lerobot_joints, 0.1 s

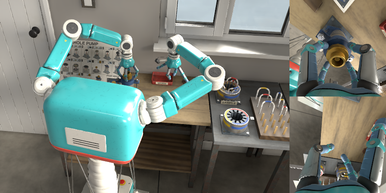R joints 94 74 -66 108 -72 98 -101, 438 -282 237, 1 1 -100, 92 -38 1, 28, tips 0 -21 124, 96 0 109, 0 21 123, -96 0 108. L joints 131 25 -106 86 -46 67 77, 418 -30 202, -1 -2 -100, 99 12 -2, 66, tips 0 40 123, 39 0 123, 0 -40 123, -40 0 123. Torso joints 323. Camera -933 -469 1247, 74 18 -65, 25 -97 2
{"right_j1.pos": 94.2, "right_j2.pos": 74.5, "right_j3.pos": -65.9, "right_j4.pos": 108.4, "right_j5.pos": -72.4, "right_j6.pos": 97.8, "right_j7.pos": -100.7, "right_grip.pos": 23, "right_thumb_x.pos": 0.0, "right_thumb_y.pos": -20.8, "right_thumb_z.pos": 123.5, "right_index_x.pos": 96.2, "right_index_y.pos": 0.0, "right_index_z.pos": 108.6, "right_middle_x.pos": 0.0, "right_middle_y.pos": 21.0, "right_middle_z.pos": 123.5, "right_ring_x.pos": -96.4, "right_ring_y.pos": 0.0, "right_ring_z.pos": 108.5, "left_j1.pos": 131.4, "left_j2.pos": 24.8, "left_j3.pos": -106.1, "left_j4.pos": 85.8, "left_j5.pos": -46.0, "left_j6.pos": 67.2, "left_j7.pos": 77.5, "left_grip.pos": 52, "left_thumb_x.pos": 0.0, "left_thumb_y.pos": 39.7, "left_thumb_z.pos": 123.5, "left_index_x.pos": 39.0, "left_index_y.pos": 0.0, "left_index_z.pos": 122.8, "left_middle_x.pos": 0.0, "left_middle_y.pos": -39.8, "left_middle_z.pos": 123.3, "left_ring_x.pos": -39.8, "left_ring_y.pos": 0.0, "left_ring_z.pos": 123.0, "t1.pos": 323.3}

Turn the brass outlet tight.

{"right_j1.pos": 94.0, "right_j2.pos": 74.4, "right_j3.pos": -66.0, "right_j4.pos": 108.4, "right_j5.pos": -72.6, "right_j6.pos": 97.6, "right_j7.pos": -100.7, "right_grip.pos": 22, "right_thumb_x.pos": 0.0, "right_thumb_y.pos": -20.7, "right_thumb_z.pos": 123.6, "right_index_x.pos": 96.2, "right_index_y.pos": 0.0, "right_index_z.pos": 108.8, "right_middle_x.pos": 0.0, "right_middle_y.pos": 21.3, "right_middle_z.pos": 123.3, "right_ring_x.pos": -96.1, "right_ring_y.pos": 0.0, "right_ring_z.pos": 108.8, "left_j1.pos": 136.1, "left_j2.pos": 23.6, "left_j3.pos": -112.4, "left_j4.pos": 86.8, "left_j5.pos": -40.1, "left_j6.pos": 62.5, "left_j7.pos": 102.5, "left_grip.pos": 52, "left_thumb_x.pos": 0.0, "left_thumb_y.pos": 39.4, "left_thumb_z.pos": 123.0, "left_index_x.pos": 38.8, "left_index_y.pos": 0.0, "left_index_z.pos": 122.9, "left_middle_x.pos": 0.0, "left_middle_y.pos": -39.5, "left_middle_z.pos": 123.3, "left_ring_x.pos": -40.4, "left_ring_y.pos": 0.0, "left_ring_z.pos": 123.0, "t1.pos": 324.8}
